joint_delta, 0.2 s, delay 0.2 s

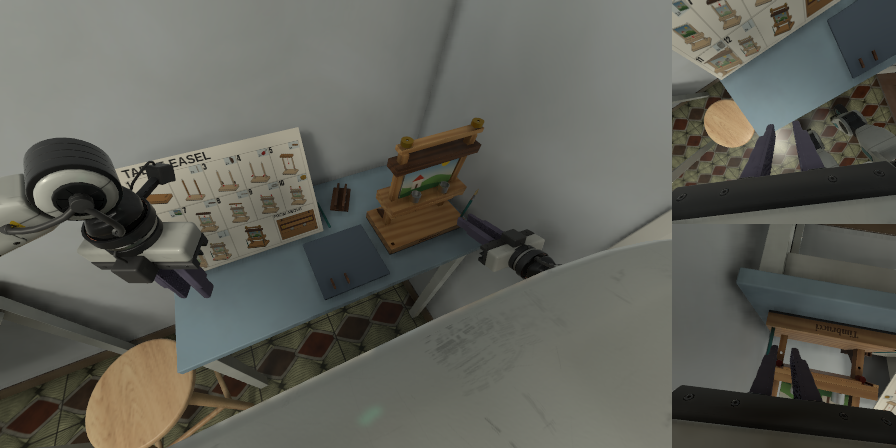R joints -28 13 40 98 -92 34 108, 396 -530 799, 93 -8 -36, 7 100 -5, 22. L joints 75 37 -78 113 -100 97 52, 401 129 927, 0 0 -100, -38 -92 0, 30. Torso joints 391. Base. Head -23 53. Camera 139 -29 1352, 56 -24 -80, -39 -92 0

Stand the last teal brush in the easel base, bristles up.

R468532453573484549454500 B500500500
